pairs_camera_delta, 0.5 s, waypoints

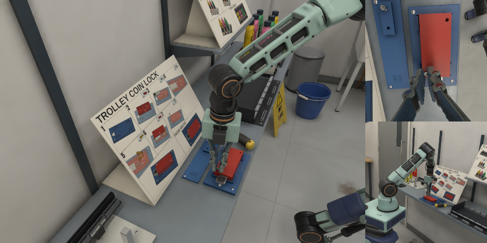R 107 130 744, 3 79 61, 97 13 -22, 8. Camera 615, -3 -79 -61

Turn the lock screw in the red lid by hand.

position x=+0 y=+0 z=+0 rotation rx=+1.7 ry=+42.0 rz=+32.8 grip=-8
